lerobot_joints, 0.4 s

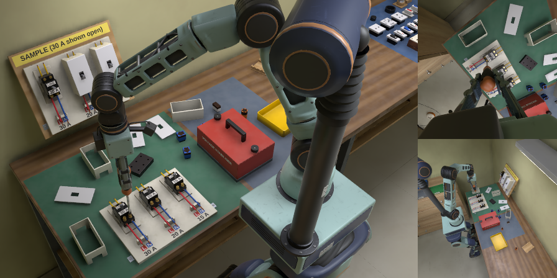R joints -39 21 15 103 -7 57 -14, 320 366 1019, 1 -1 -100, 95 -32 1, 32. Torso joints 365. Base. Camera -399 664 1920, 55 -44 -71, -62 -79 1
{"j1.pos": -39.4, "j2.pos": 21.1, "j3.pos": 15.3, "j4.pos": 103.4, "j5.pos": -7.0, "j6.pos": 56.5, "j7.pos": -14.0, "grip.pos": 23, "t1.pos": 365.5, "forward.pos": 0.0, "left.pos": 0.0, "turn_left.pos": 0.0}

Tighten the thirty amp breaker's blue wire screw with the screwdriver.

{"j1.pos": -47.9, "j2.pos": 21.1, "j3.pos": 5.4, "j4.pos": 103.1, "j5.pos": -2.7, "j6.pos": 56.0, "j7.pos": 38.1, "grip.pos": 0, "t1.pos": 365.2, "forward.pos": 0.0, "left.pos": 0.0, "turn_left.pos": 0.0}
